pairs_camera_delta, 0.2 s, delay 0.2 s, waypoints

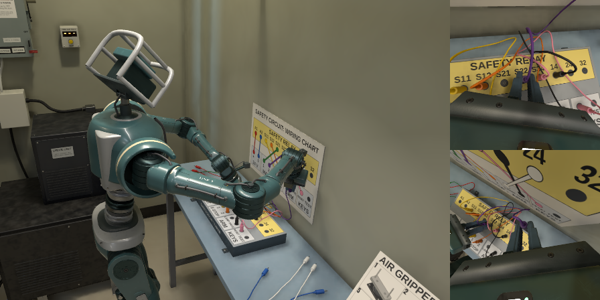R 250 144 1387, 12 56 82, 93 23 -29, 12. L 94 211 1548, 54 75 38, 6 42 -91, 12. Base. Camera 1774, 3 -91 -42

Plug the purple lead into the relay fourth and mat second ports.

R: position x=+0 y=-1 z=+0 grip=-12 | L: position x=-2 y=+4 z=+3 rotation rx=-0.1 ry=+0.5 rz=-0.2 grip=-12 | base forward=+0 left=+0 turn_left=+0.0
